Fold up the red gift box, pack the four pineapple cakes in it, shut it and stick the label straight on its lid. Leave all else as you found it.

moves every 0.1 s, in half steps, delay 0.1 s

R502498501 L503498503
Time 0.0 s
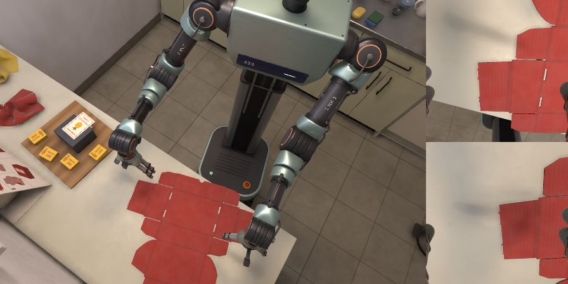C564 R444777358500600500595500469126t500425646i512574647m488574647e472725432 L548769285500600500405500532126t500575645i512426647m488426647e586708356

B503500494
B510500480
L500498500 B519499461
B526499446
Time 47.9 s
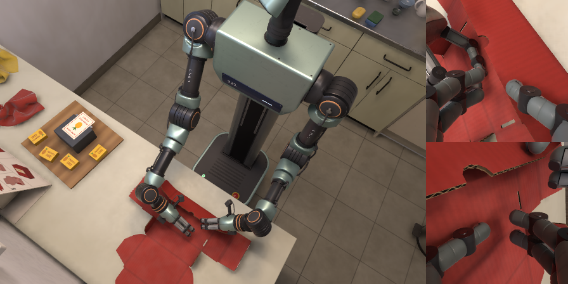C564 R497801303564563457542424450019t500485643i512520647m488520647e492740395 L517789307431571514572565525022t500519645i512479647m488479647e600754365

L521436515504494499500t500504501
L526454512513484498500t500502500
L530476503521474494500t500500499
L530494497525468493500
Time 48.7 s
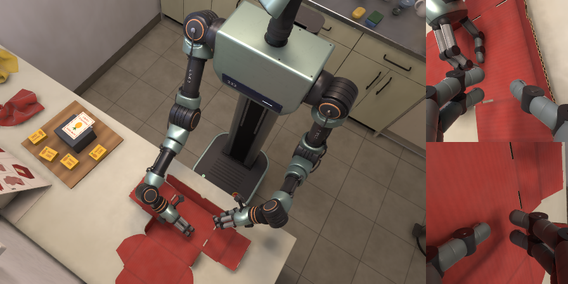C564 R497801302564564457542424450019t500485643i512520647m488520647e492740396 L529778309432573508561550561025t500522646i512479647m488479647e611754367

L531508493528464492500
L531508493527464494500
L531506493527464494500
L531506493530464492500
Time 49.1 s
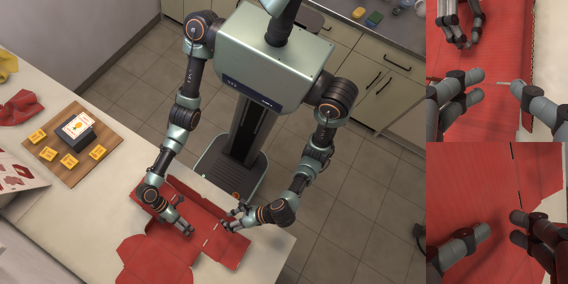C564 R497801302564564457542424450019t500485643i512520647m488520647e492740396 L536779308434575506544533584025t500522646i512479647m488479647e620753366

L531506495530464492500
L531508495528464492500
L531508493528464492500
L530506492528464492500
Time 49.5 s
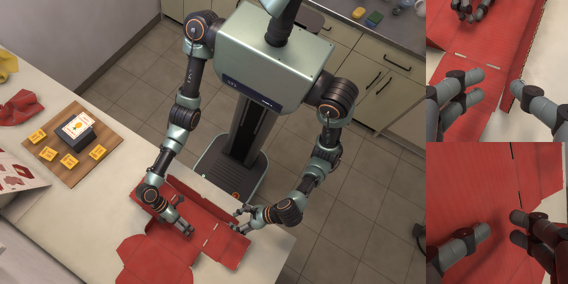C564 R497801302564564457542424450019t500485643i512520647m488520647e492740396 L543780308437577504522513597025t500522646i512479647m488479647e628750365

L523506494523472494500
L512504495511484497500
hold
hold
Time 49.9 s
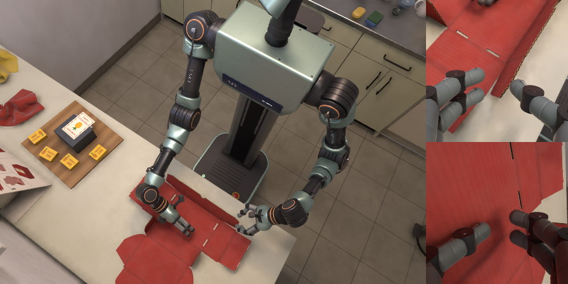C564 R497801302564564457542424450019t500485643i512520647m488520647e492740396 L548781307438579503506500600025t500522646i512479647m488479647e634748363

hold
L492538500502502494500
L487570500500502492500
L478570491500500492500
L472548481500500494500
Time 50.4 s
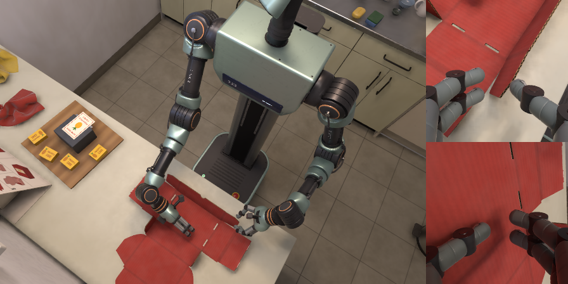C564 R497801302564564457542424450019t500485643i512520647m488520647e492740396 L547788307441580504507499600025t500522646i512479647m488479647e630750366

L467524471
L466508469499502498500
L461500469498510499500
L458498475500520500500t500499499
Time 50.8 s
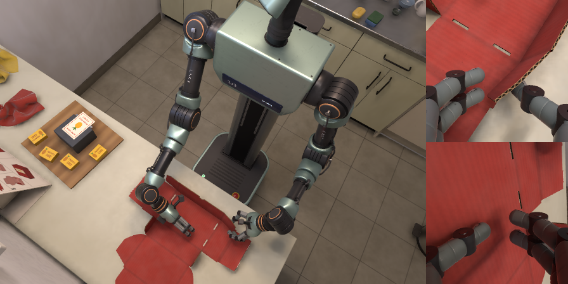C564 R497801302564564457542424450019t500485643i512520647m488520647e492740396 L541794303443582504507500600026t500522646i512479647m488479647e619752365

L450500485501528502500
L447502494503532505500
L446506506504534507500
L446508513503536509500
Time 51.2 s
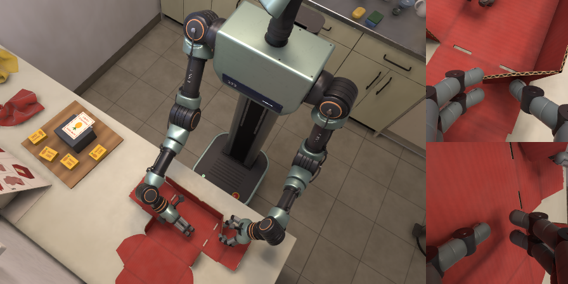C564 R497801302564564457542424450019t500485643i512520647m488520647e492740396 L532794300443581515525500597025t500521645i512478647m488479647e608752357

L448510520505532512500t500500501
L450510527506530514500
L457512531507524512500
L460514534507518511500
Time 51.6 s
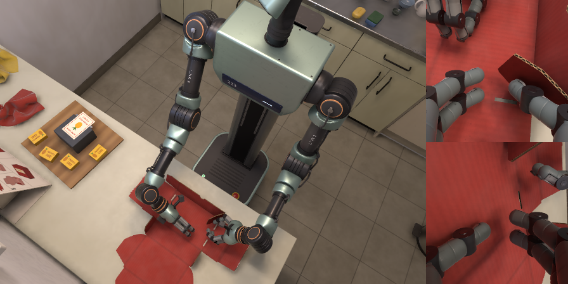C564 R497801302564564457542424450019t500485643i512520647m488520647e492740396 L522795305442575531547500588024t500520645i512479647m488479647e597751353

L462514536507510511500t500501500
L467508532506506508500t500502500
L491480501503502505500
R504538516 L516448467
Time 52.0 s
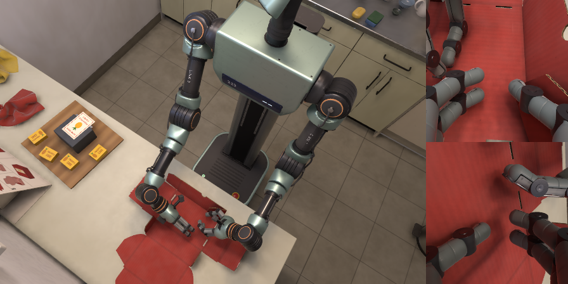C564 R497801302564564457542424450019t500485643i512520647m488520647e492740396 L514797312440569540555500583024t500521645i512479647m488479647e592751355

R503526505 L534426452499500498500
R503508497 L537424455495504496500
R502488492 L519446460484518499500
R499476496 L498472464476530503500
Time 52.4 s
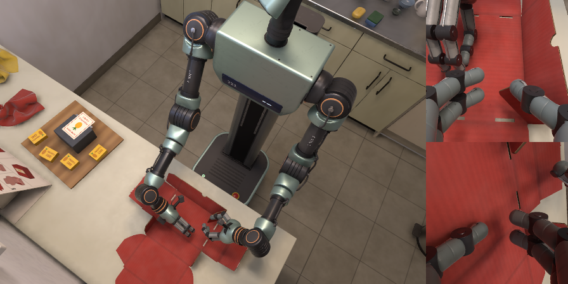C564 R498799302564564458541425449024t500479644i512520647m488520647e492739395 L520784305441570540556501583026t500522645i512479647m488479647e596749349

R497478524t500470501 L485488466472538504500t500499500
R500486556499502498500t500480500 L482490469471538506500
R504494575t500490500 L484490476470538508500
R508500578499502496500t500498500 L487490475469538507500
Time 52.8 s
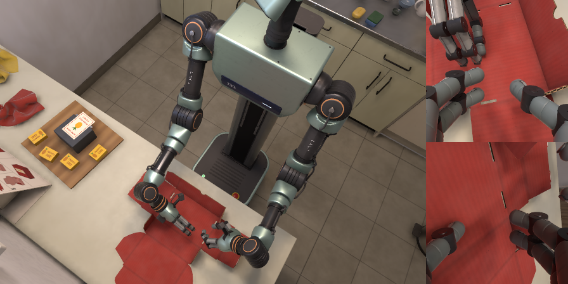C564 R497794304564564458541425448047t500456648i512520647m488520647e496743400 L518781297448576540574516565025t500522645i512479647m488479647e590746342

R507508567497502495500t500504500 L485492473469538507500
R506520554497502495500t500510500 L484494470471538506500
R504534535t500512499 L484494470471538506500
R500544519t500511499 L484492470469538507500
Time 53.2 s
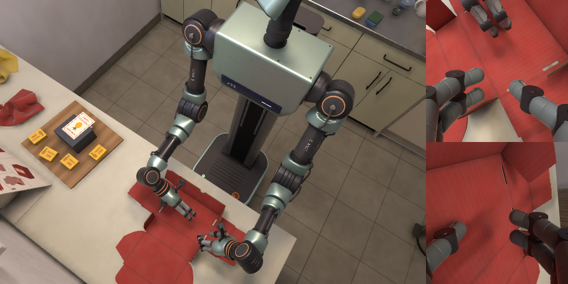C564 R499795317565561455538423449042t500461648i512520647m488520647e500749412 L515779292454581536587532538025t500521645i512479647m488479647e584742337

R501550511t500507499 L486492471469538507500
R503548509t500500501 L486494471470538508500
R504538507 L487494469470538508500
R505534506t500489503 L485496468470538508500
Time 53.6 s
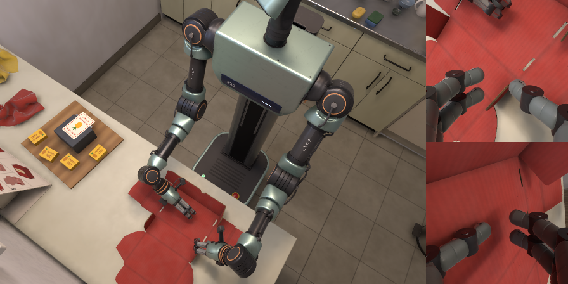C564 R498801319565561455538422450017t500486643i512520647m488520647e499749413 L512777285459586530591541505025t500521645i512479647m488479647e579737334

Rt500485504 L483496468471538506500
Rt500483504 L483496468471538506500
Rt500480504 L483494468469538507500
Rt500478505 L484502470471536506500
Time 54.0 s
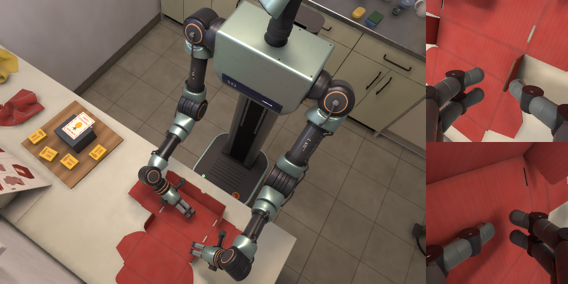C564 R498801320564563456540424448014t500489643i512520647m488520647e499749413 L509776279462590523585544471025t500521645i512479647m488479647e574734331

Rt500476505 L488528478480526504500
R505530506t500475505 L491552487487516502500
Rt500473505 L495546494
Rt500472505
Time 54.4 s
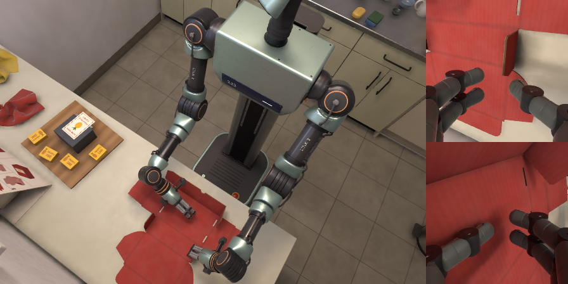C564 R498801319564563456539424448015t500488642i512520647m488520647e499749413 L507781275463591516576540448025t500521645i512479647m488479647e573732331

Rt500470505
Rt500469505
Rt500468505 L498504499t500497500i500504500m500504500
Rt500467505 L501512511t500495499i500504499m500504499
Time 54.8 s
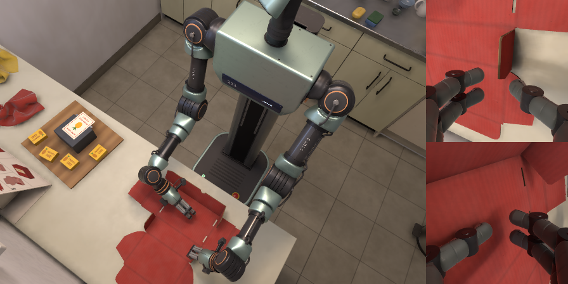C564 R498801319564563455539423449017t500486642i512520647m488520647e499749413 L507783275463591515575539448025t500521645i512479647m488480647e573733331

Rt500466505 L504520522500498500500t500497500i500503500m500503500
Rt500464505 L501530517t500494498i500505499m500505499
R504534507499498496500t500463505 L498540508t500488495i500510497m500509497
Rt500462505 L496544501t500501500i500500501m500500501
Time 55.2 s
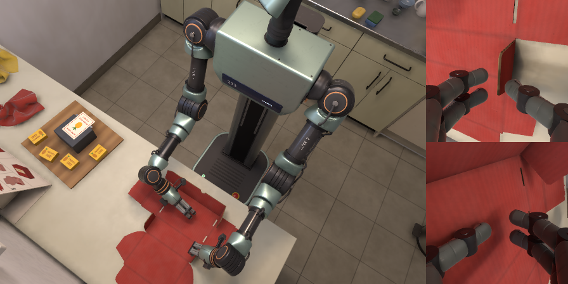C564 R498801319564562455539423449018t500485642i512520647m488520647e499749413 L507788278462591514576540448014t500516644i512484646m488484646e574736334

Rt500462505 L496540499t500505502i500497501m500497501
Rt500461505 L497526497i500495502
Rt500460505
Rt500459505
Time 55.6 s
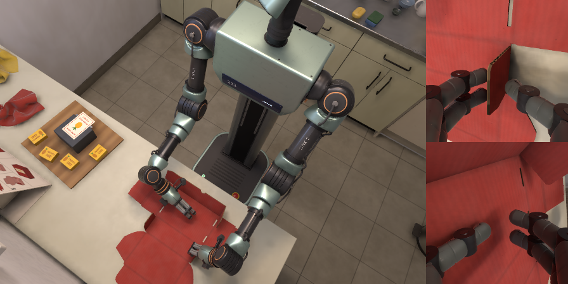C564 R498801319564562455538423449018t500485642i512520647m488520647e499749413 L507794278462591515576540448017t500518645i512484647m488484646e574736335

L499502498
Rt500458504
hold
hold
Rt500458504 L499502496
Rt500457504
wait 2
Lt500495500i500505500m500505500
hold
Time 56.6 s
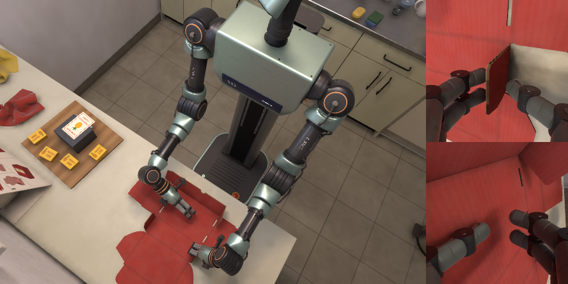C564 R498800319565561454538422450019t500484643i512520647m488520647e499749413 L507794278462591515576540448018t500518645i512483647m488483647e574736335

Lt500495500i500505500m500505500
L499504498t500495500i500506500m500505500
Lt500495500i500505500m500505500
Lt500495500i500506500m500505500
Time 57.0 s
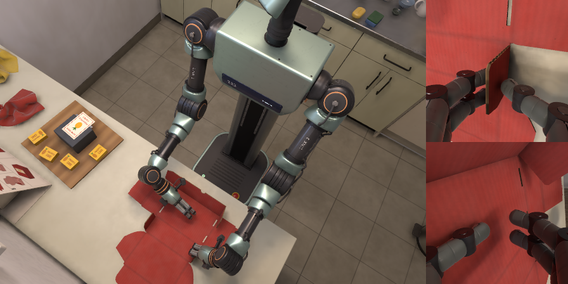C564 R498800319565561454538422450019t500484643i512520647m488520647e499749413 L507794278462591515576539448006t500512645i512490647m488489647e574736335

L499502498t500495500i500506500m500505500
Lt500499500i500502500m500501500
Lt500493497i500506497m500505498
Lt500487493i500510494m500510495
Lt500483491i500513493m500513494
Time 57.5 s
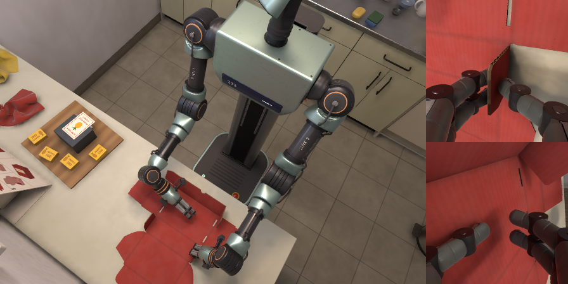C564 R498800319565561454538422450019t500484643i512520647m488520647e499749413 L507794278462591515576539448000t500510646i512492648m488492647e574736335

Lm500512494
Lt500484492i500514494m500513494
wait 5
L497500497
hold
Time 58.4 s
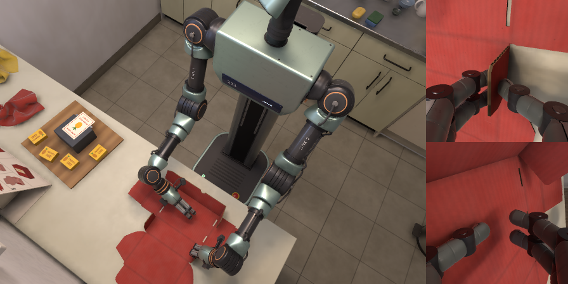C564 R498800319565561455538422450019t500484643i512520647m488520647e499749413 L507794278462592515576539448000t500508645i512494647m488493646e574736335

hold
L505494506501500504500
L510488516502500507500
L514486521502502507500
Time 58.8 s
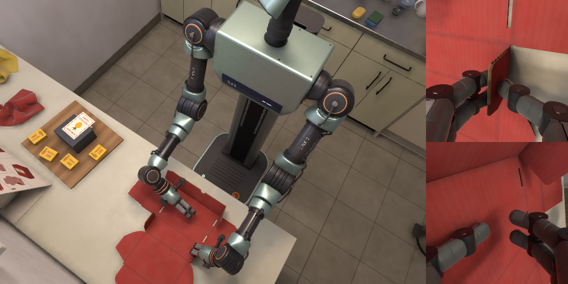C564 R498800319565561455538422450019t500484643i512520647m488520647e499749413 L508794279461591514575541448000t500508645i512494647m488493646e574736335

L516488524501502504500
L515490526501502504500
L517494528501502502500
L518498531499502502500
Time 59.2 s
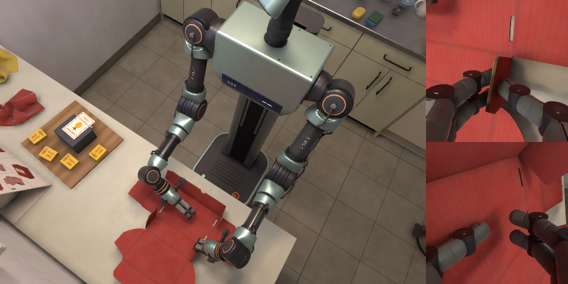C564 R498801319565561455538422450019t500484643i512520647m488520647e499749413 L511791283457589514573543447000t500509645i512494647m488493646e579741340

L518502531499502502500
L518506531497502503500
L518510531494502505500
L518514531491502508500
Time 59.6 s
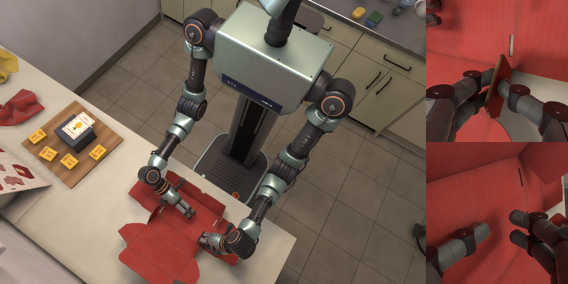C564 R498800319565561455538422450019t500484643i512520647m488520647e499749413 L514791288455589511571543445000t500508645i512494647m488493646e583746347

L518518531489500507500
L518522531489500507500
L515524527489500507500
L513528525489500509500
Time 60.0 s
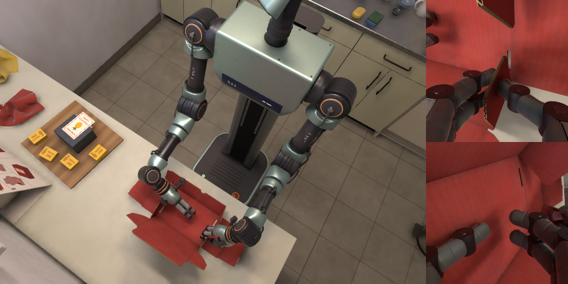C564 R498800319565561455538422450019t500484643i512520647m488520647e499749413 L517793293449586502569542440000t500508645i512494647m488492646e588750356

L512528522489500507500
L509522517
hold
hold
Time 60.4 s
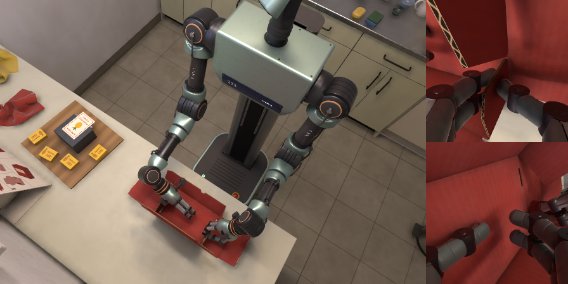C564 R498800319565561455538422450019t500484643i512520647m488520647e499749413 L518796296445584496567540438000t500508645i512493648m488492646e593753365

L505512506
L506518508i500515492
L507522511
L505522510
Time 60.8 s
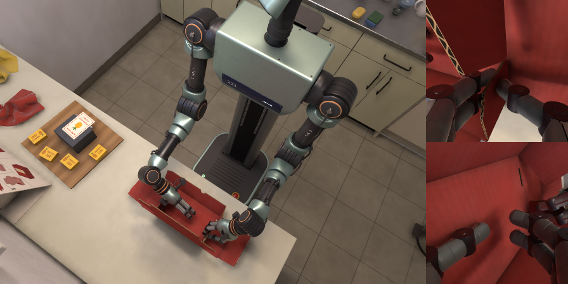C564 R498800319565561455538422450019t500484643i512520647m488520647e499749413 L519797297445584496567541438000t500507645i512493648m488492646e593753365

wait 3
L504516507
L504520507
R502534507 L504524507
R502516499
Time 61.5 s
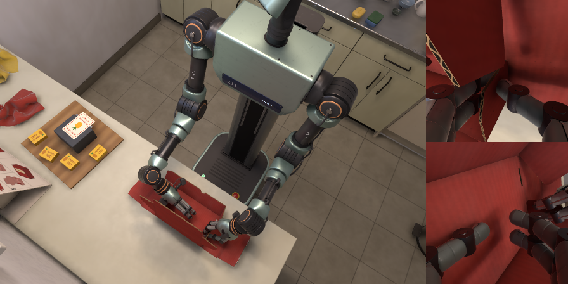C564 R498800319565561455538422450019t500484643i512520647m488520647e499749413 L519798297445583495567541438000t500507644i512493648m488492646e594753366

R501496490 Lt500487494i500516491
R499474489 L504522507
R492458498502500499500t500467502
R468454524511508497500t500477501
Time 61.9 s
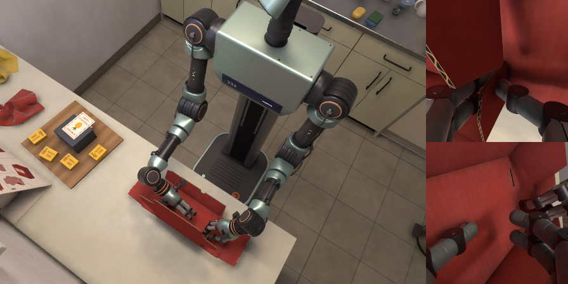C564 R499796317565561455538422449037t500467647i512520647m488520647e499749411 L519799297445583496567541438000t500506643i512492647m488491647e594753366

R442452547520516496500t500491500 Lt500489496i500518491m500516493
R428448558526520496500t500517501 Lt500487494i500515493m500515493
R426448557529520494500t500529499
R434456551530524490500t500528498
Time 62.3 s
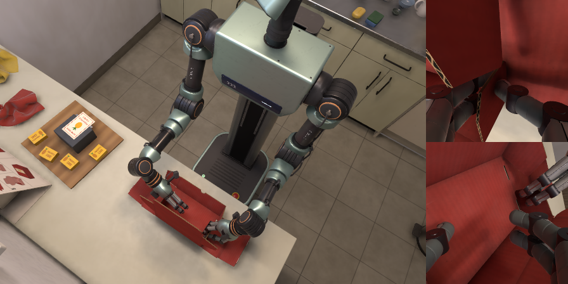C564 R489787324562565457531429437054t500449648i512520647m488520647e495750417 L519799297445583496567541438000t500505643i512492647m488491647e594753366

R440466546532528485500t500518497
R453480536532530476500t500509498
R465490525530532471500
R473496521530534469500
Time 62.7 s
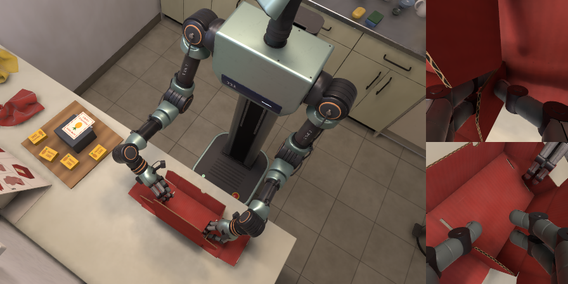C564 R476779334562568460510443418027t500477646i512520647m488520647e484750423 L519799297445583496567541438000t500505643i512491647m488491647e594753366

R475498520530532469500
R475498520530532469500
R475496520530534471500
R475496522530534471500
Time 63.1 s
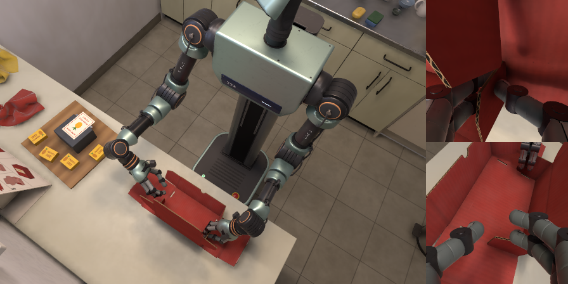C564 R471779338567562459479464409025t500478646i512520647m488520647e477748427 L519799297445583496567541438000t500505643i512491647m488491647e594753366

R473498521530534469500
R468504522529532467500
R463514524527530466500
R450534527521526467500
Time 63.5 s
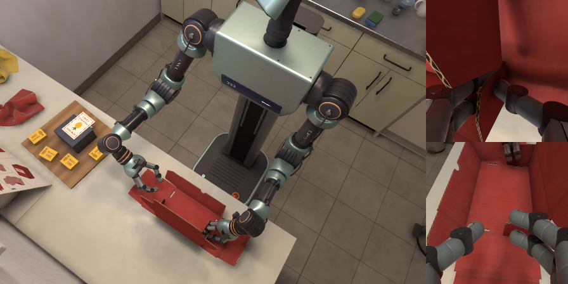C564 R465778342569557456452491413025t500478646i512520647m488520647e472747432 L519799297445583496567541438000t500505643i512491647m488491647e594753366

R444548527514520469500
R461536519508512480500
R485514508
hold
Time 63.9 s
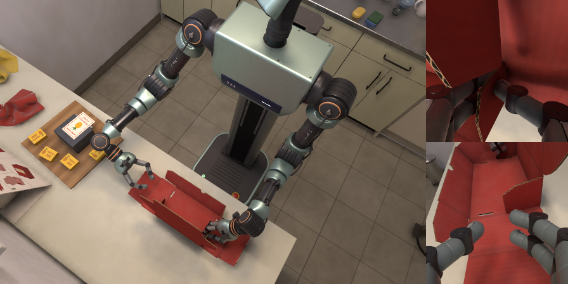C564 R455786347574547451440512421025t500478646i512520647m488520647e465744433 L519799297445584496567541438000t500505643i512491647m488491647e594753366

hold
hold
hold
R504500499
R506498500
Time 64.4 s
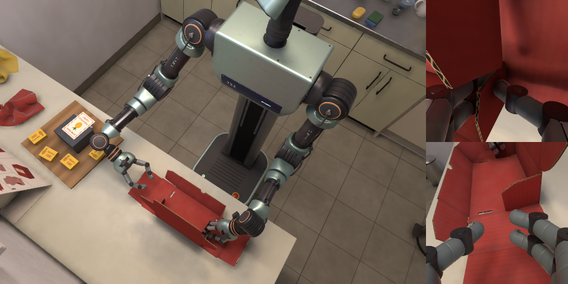C564 R455786347574547451440513421025t500478646i512520647m488520647e465744433 L519799297445583496567541438000t500505643i512491647m488491647e594753366

hold
hold
hold
Rt500496501i500504501m500504501
Rt500475503i500525503m500525503
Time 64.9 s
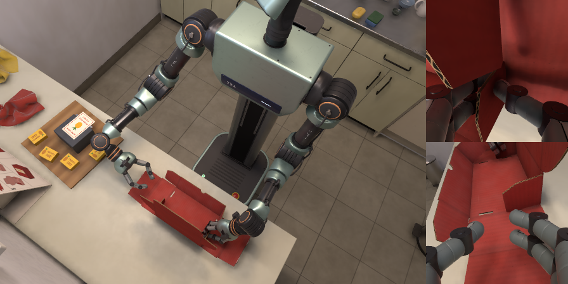C564 R456786347574547451440513421025t500478646i512521647m488521647e466744433 L519799297445583496567541438000t500505643i512491647m488491647e594753366

Rt500448498i500548501m500548501
Rt500436487i500564489m500564489
Rt500447482i500559480m500559480
Rt500465481i500540480m500540480
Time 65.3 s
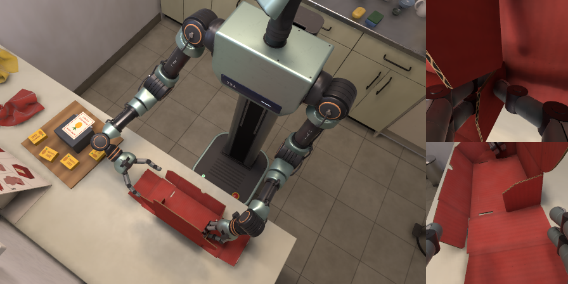C564 R456786347574547451440513421126t500424643i512572646m488572646e466744433 L519799297445583496567541438000t500505643i512491647m488491647e594753366

Rt500482487i500521486m500521486
hold
Rt500496495
R502500501
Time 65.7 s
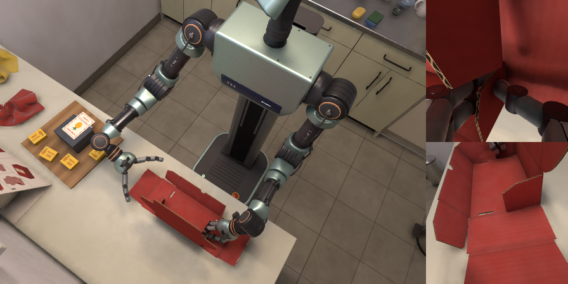C564 R456786347574547451440513421126t500399627i512602629m488602629e466744433 L519799297445583496567541438000t500505643i512491647m488491647e594753366

R510518501498500499500t500499499
R523548499496498501500
R536556490 Lt500489495i500517492
R546538479498498501500
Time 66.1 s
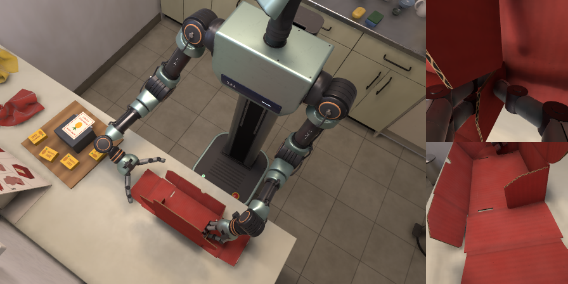C564 R459792347574546451440511420126t500398626i512602629m488602629e467745432 L519799297445583496567541438000t500505643i512491647m488491647e594753366

R551516472
R551504470
R552498468
R552498468
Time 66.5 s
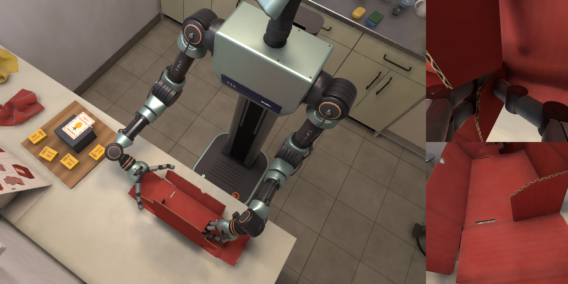C564 R468796341574546451441510420126t500398625i512602629m488602629e474747429 L519799297445583496567541438000t500505643i512491647m488491647e594753366

R552498468
R549498469
R537498476
R518498489
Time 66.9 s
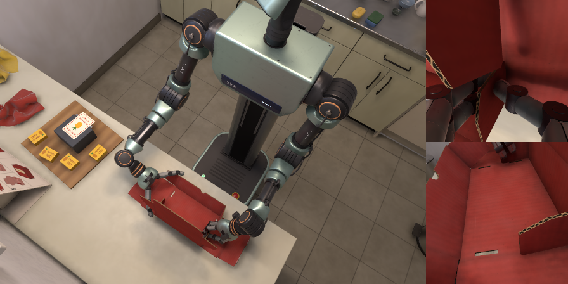C564 R479795334574546451441510420126t500398625i512602629m488602629e481749425 L519799297445583496567541438000t500505643i512491647m488491647e594753366

R505498497499500502500
hold
Rt500501501i500499501m500499501
R498500499t500509508i500489506m500489506
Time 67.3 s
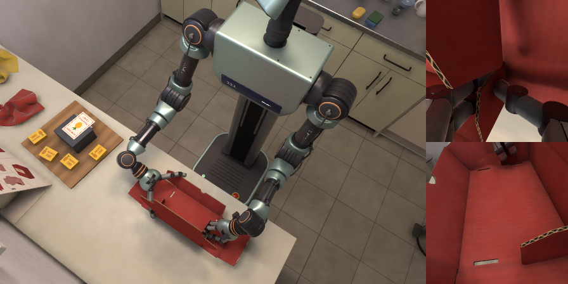C564 R480795333574547451441510420126t500398626i512602629m488602629e483750425 L519799297445583496567541438000t500505643i512491647m488491647e594753366

R497500497t500512510i500487508m500487508
R495498494502500499500t500500499i500499500m500487508
R496500493t500504503i500499501m500499501
R497500491500502500500t500511507i500494505m500495504
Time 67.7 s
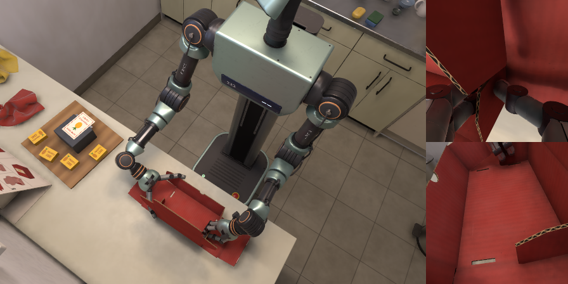C564 R479795333574547452441511420126t500402629i512595633m488592635e482749423 L519799297445583496567541438000t500505643i512491647m488491647e594753366

R496498493t500521513i500485509m500490506
R494498492500502500500t500523513i500484509m500485508
R495502490t500525513i500482508m500481508
R499504489t500520510i500485506m500482507
